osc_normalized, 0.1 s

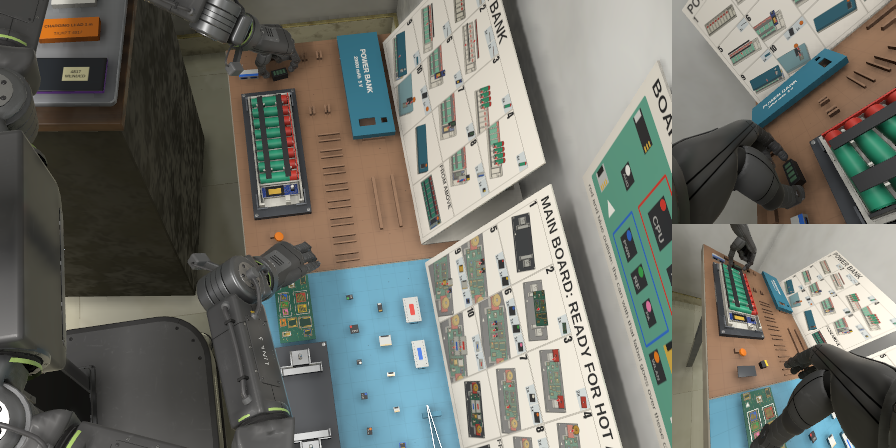R 412 27 936, 0 0 -100, 76 65 0, 81, tips 13 -10 103, 18 89 104, 3 90 105, -10 90 102, -24 88 86. L 463 452 871, -1 0 -100, -99 -15 1, 22, tips 13 -15 105, 13 -63 106, 5 -37 62, -8 -33 56, -18 -32 50. Base. Camera 417 -417 2140, 7 39 -92, 99 -16 1

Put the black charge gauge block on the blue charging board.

[0.000, 0.000, 0.000, 0.000, 0.000, 0.000, -1.00, 0.000, 0.000, 0.000, 0.000, 0.000, 0.000, 0.000, 0.000, 0.000, 0.000, 0.000, 0.000, 0.000, 0.000, 0.000, 0.003, 0.003, -0.001, 0.000, 0.000, 0.000, 0.63, 0.000, -0.013, 0.000, 0.000, 0.021, 0.000, 0.000, 0.000, 0.000, 0.000, 0.000, 0.000, 0.000, 0.000, 0.000, 0.000, 0.000, 0.000]
